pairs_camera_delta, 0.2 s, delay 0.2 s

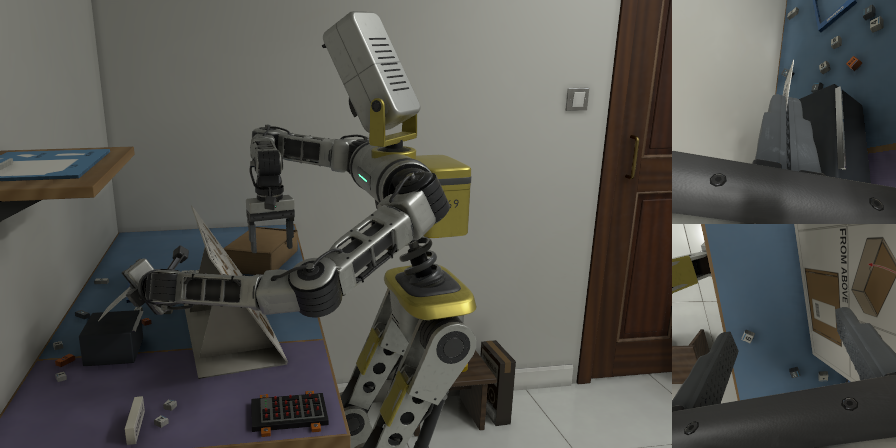R -160 54 1555, 1 96 29, -94 11 -32, 80. L -429 135 1345, -54 7 84, 54 80 28, 0. Base. Camera 685, -1 -96 -29

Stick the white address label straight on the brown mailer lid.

L: position x=+10 y=-27 z=-37 rotation rx=+0.1 ry=+0.7 rz=+0.2 grip=-1 | base forward=+0 left=+0 turn_left=+0.0
